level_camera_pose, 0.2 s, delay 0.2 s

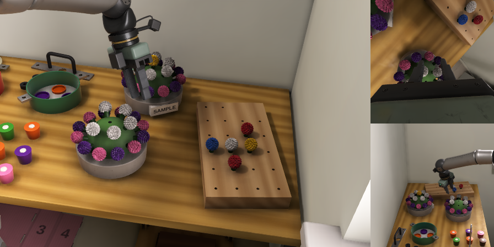R -83 574 831, 27 92 -29, 63 -39 -67, 38. Camera 736, 3 62 78, 100 -4 0
R479643458527592471563461433038

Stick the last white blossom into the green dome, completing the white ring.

R503648452521597489564478427038
